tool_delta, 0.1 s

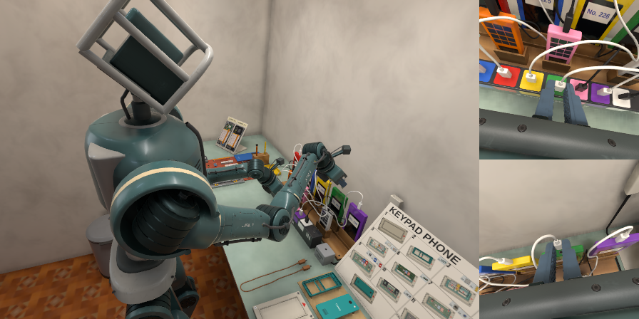R 392 548 785, 67 72 21, 32 -1 -95, 11. L 216 672 876, 67 70 23, 31 0 -95, 15. Base. Camera 1584, 1 51 86, 100 -3 0

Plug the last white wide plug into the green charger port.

R500500500500500500490 L498500502500500499486
